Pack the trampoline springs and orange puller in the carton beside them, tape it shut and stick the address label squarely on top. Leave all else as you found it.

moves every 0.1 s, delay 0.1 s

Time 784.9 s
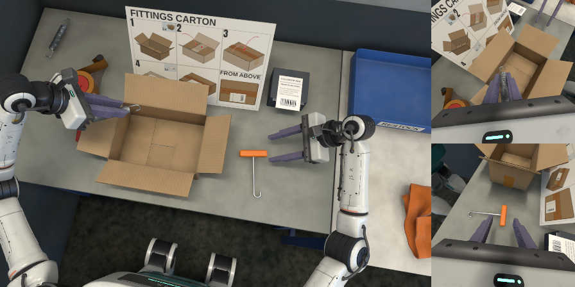C574 R541728312436576501503500600058e579701240 L441695331552583520548492412020e367691279

L548521497504507498500
L545526497505506498500
L540529498505505498500
L532527497504503498500
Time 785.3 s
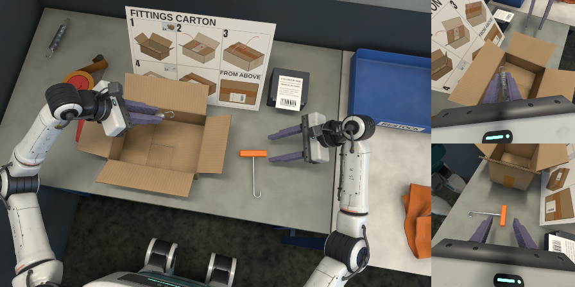C574 R541728312436576501503500600058e579701240 L462704330556581520537497407020e376697284

L518517498503502499500
L507507499
L502502500
hold
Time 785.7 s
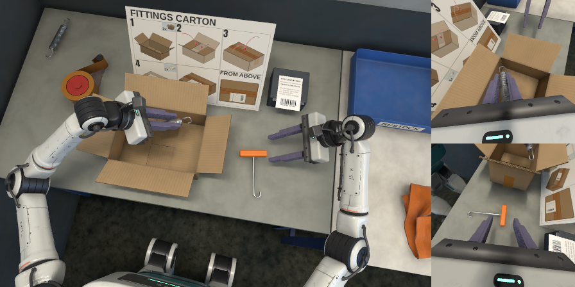C574 R541728312436576501503500600058e579701240 L472713329558579521534500406020e379702284

hold
R497507500 L500507501
R494514501500499500500 L502517501
R491522502500498500500 L503528502
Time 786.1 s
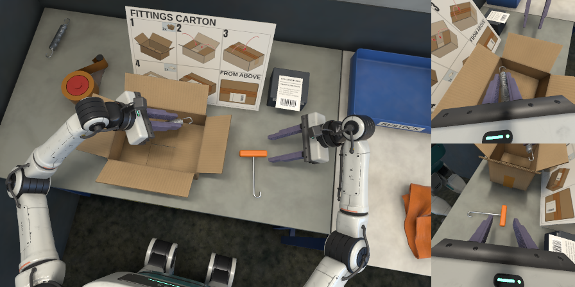C574 R540730312436576501502500600058e578702240 L472715329558579521534500406020e378703283

R488526502500498500500 L503535502
R488526501 L502539501
R490523500500500500470 L501538500
R492517500 L499533499
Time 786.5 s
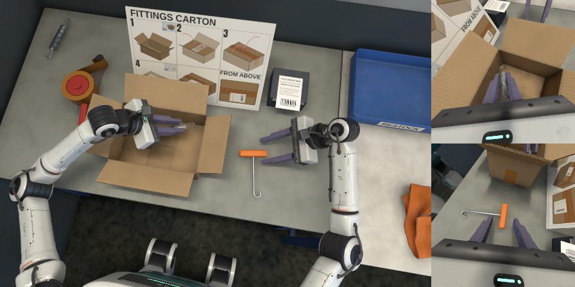C574 R536740312436576500500501600058e577706240 L473729330558579521534500406020e377709281

R494512500500500500460 L497528499
R497506500501500500460 L497521499
R500502500501500500460 L498515500500500500515
R501500500500500500476 L499510499
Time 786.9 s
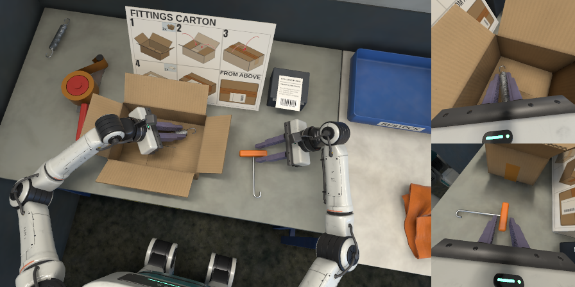C574 R534746312436576500500500600021e576709239 L472741329558578522534500406021e374715277

hold
hold
hold
hold
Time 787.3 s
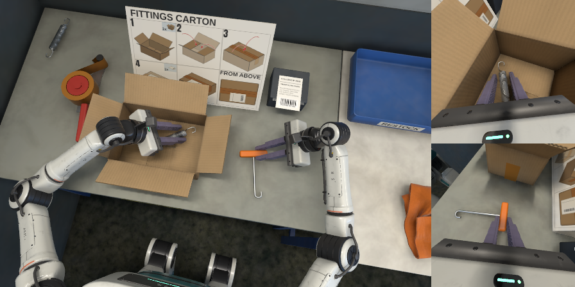C574 R534746312436576500500500600021e576709239 L472744329558579521534500406035e373715276

hold
hold
R500494500 L500489500
R500485500 L500475500
R500468498501504501500 L500461500
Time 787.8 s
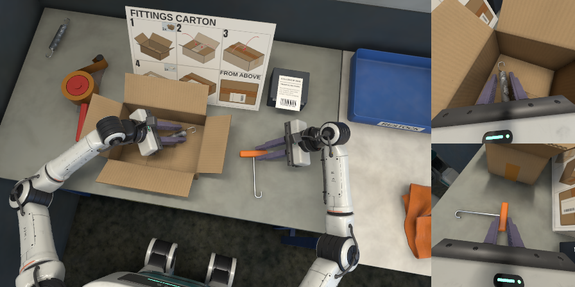C574 R534745312436576500500500600021e576709239 L472742329558579521534500406035e374715277

R500454496501508502500 L498453501500499500500
R499447496502511502500 L483456504501495499500
R494446498502512502500 L467464508502492498500
R486448501502513503500 L458470510502490496500
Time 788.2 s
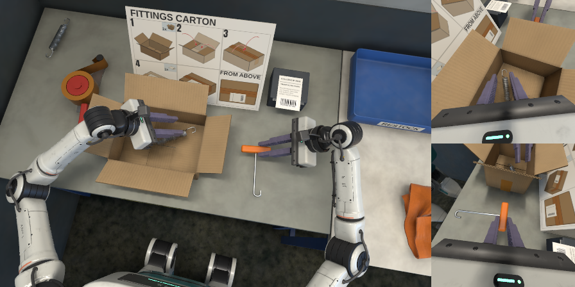C574 R534727311435575509511498599021e581704236 L469723330558578524537501407035e374707280

R480451503501514504500 L456472511502489496500
R470458506501515504500 L455473512503488495500
R461467508501516503500 L455472512504486494500
R454478508501516503500 L455473512504486494500
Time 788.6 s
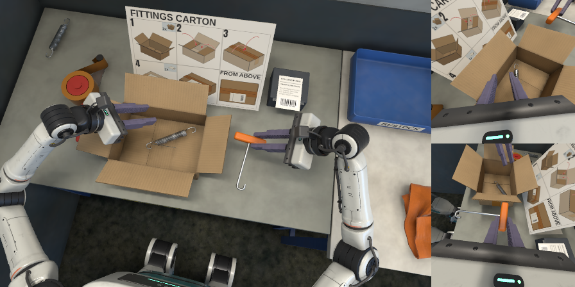C574 R525706313435572524532497595021e583699236 L450710335558573536552501415035e361702273

R450488507500515503500 L456474513504486495500
R449496507499514502500e482501517 L459476512503488496500
R448502507498513501500 L466480510502491496500
R449507508498513500500 L480489506501495498500
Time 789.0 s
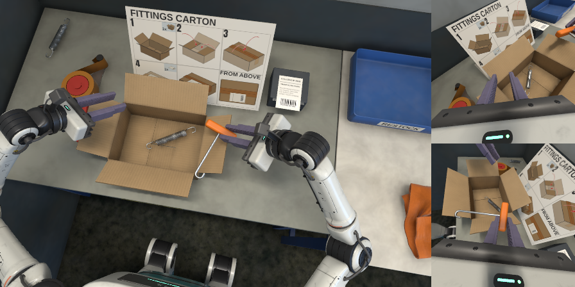C574 R501700316442571540555498583021e575698244 L429698341554566553570500428035e349697262

R451509510497514499500
R452511512496515498500
R453513514496514497500
R456512514496514497500
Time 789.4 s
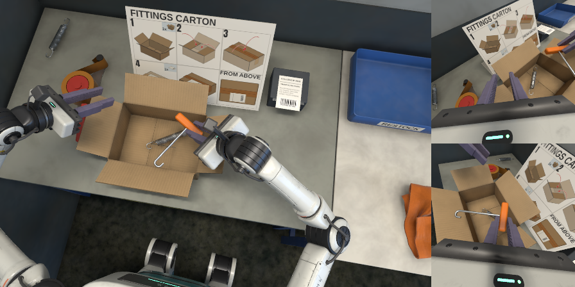C574 R481703321451574547570500572021e564695252 L426696342553565555572500430035e348697261

R461510512496513497500
R474506508498509498500
R488503503499504499500
hold
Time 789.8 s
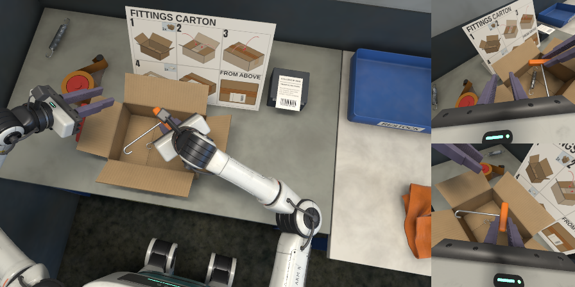C574 R464708326464578551582500558021e547690260 L426696342553565555572500430035e348697261

hold
hold
hold
R500508501
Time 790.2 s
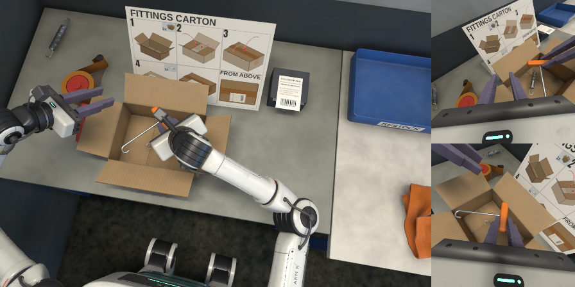C574 R464708326464579550582500558021e547690260 L426696342553565555572500430035e348697261

R500518501
R501529501
R501536500
R500540500
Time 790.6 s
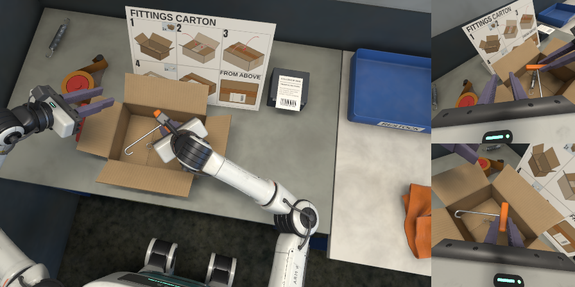C574 R464718326464579550582500558021e548694259 L426696342553565555572500430035e348697261

R500539500
R500533500
R500526500
R500519500
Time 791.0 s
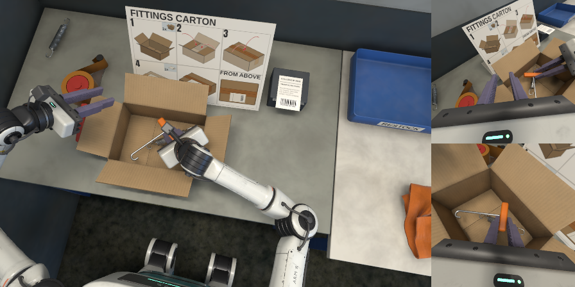C574 R464733326464579550582500558021e550703257 L426696342553565555572500430035e348697261

R500512500500500500514
R500506500
hold
hold
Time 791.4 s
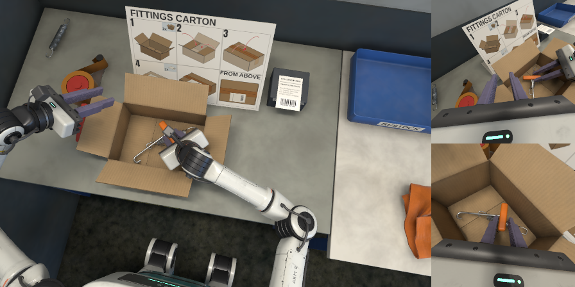C574 R464738326464579550582500558035e550706256 L426696342553565555572500430035e348697261

hold
hold
R500488500
R500475500e496491504
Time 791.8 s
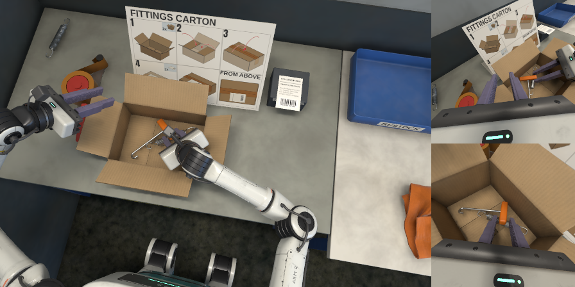C574 R464738326464579550582500558035e550706256 L426696342553565555572500430035e348697261

R500461500e495483506
R503455499
R517461496501495501500
R533473493502489503500
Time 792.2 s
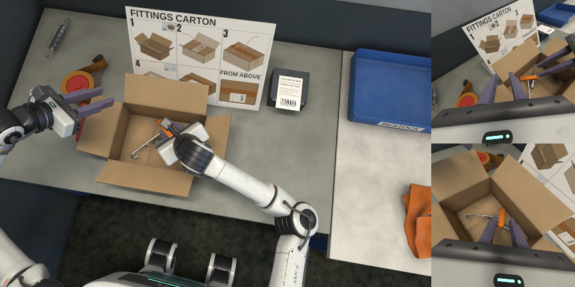C574 R467719326462578550580500560035e551698257 L426696342553565555572500430035e348697261

R544480491502488503500
R546482489502488503500
R546482488502488503500
R546482488501487504500
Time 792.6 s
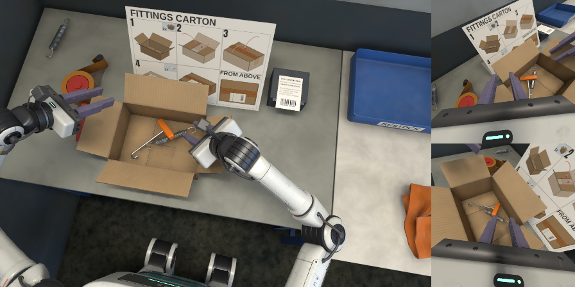C574 R487710321450574544568501574035e569699248 L426696342553565555572500430035e348697261

R546484488502485505500
R547488489503484505500
R548498491504486505500
R547508493504488505500
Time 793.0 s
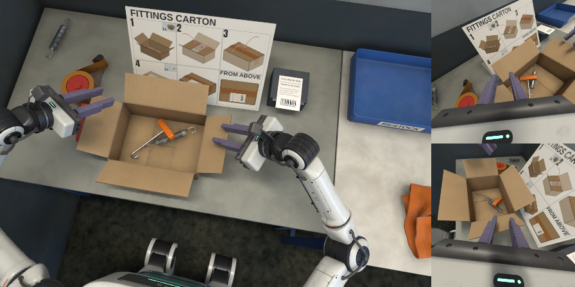C574 R508705316435568535549502587035e581702237 L426696342553565555572500430035e348697261

R542514494503491503500
R534515495502494501500
R519510497502497500500
R506504499
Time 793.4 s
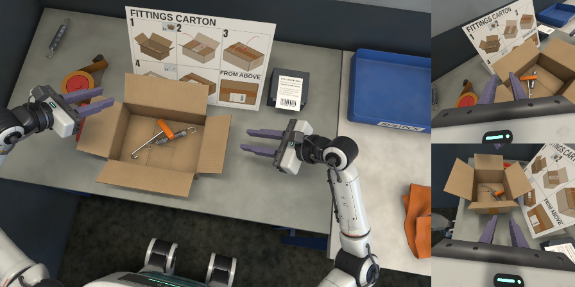C574 R522710313430564531541500591035e585705231 L426696342553565555572500430035e348697261

R500501500500500500500
hold
B501500499
B510500489
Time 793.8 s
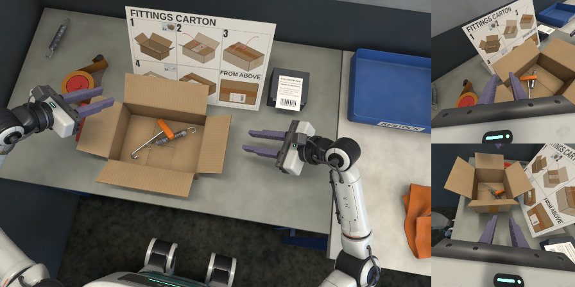C574 R522711313430564531541500591035e586706230 L426696342553565555572500430035e348697262

B524499473
R502502502 L502502502500500500500 B535499460
B537499458
B528499469
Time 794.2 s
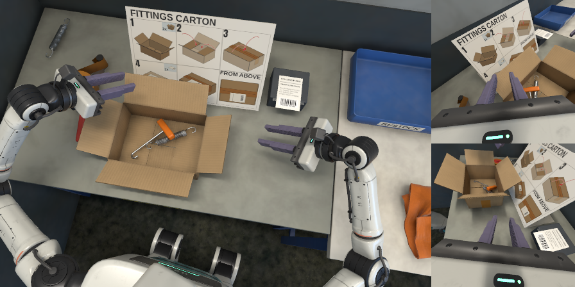C574 R537711319433564537549500587035e591706229 L443696356558565550565500424035e356697278

B512500487
L498498498
hold
hold
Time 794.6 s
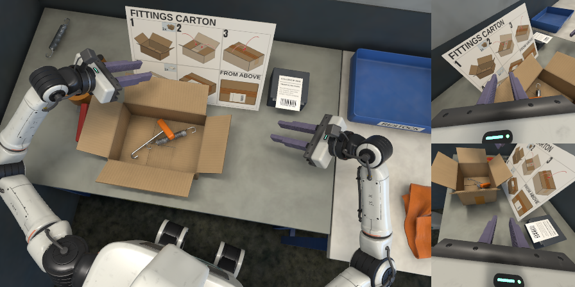C574 R542711320434564540552500586035e595706229 L451696361560564548562500422035e363697291

hold
hold
L498500501
L490503506499498500500
L480507513498496500505
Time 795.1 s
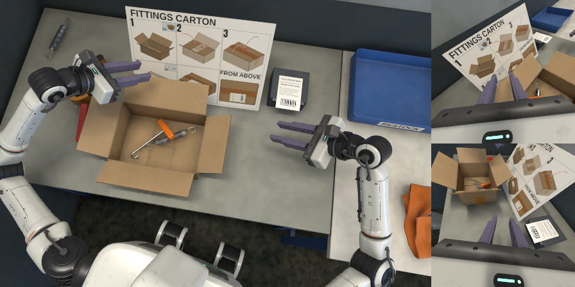C574 R542711320434564540552500586035e595706229 L450696361560564548562500422035e363697290

L469511521497493499500
L461515528497490499512
L458517532497487500500
L457518534498486501508
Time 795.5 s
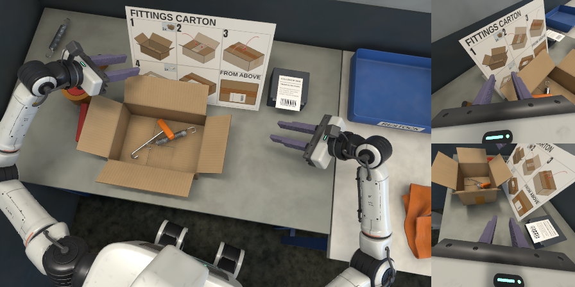C574 R543711320434564540552500586035e595706229 L435702372554566552572496430047e359696286

L457518533499485501500
L456518532500484500508
L455518531502482501500
L454519530503482501507
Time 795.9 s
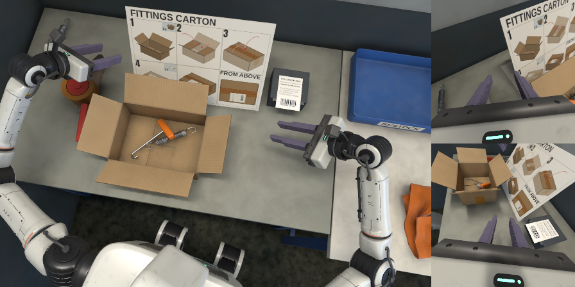C574 R543711320434564540552500586035e595706229 L419709385543567560584495446063e358696285

L454519529504482501500
L454520529505482501500
L455520528506483501500
L454520526507484501500
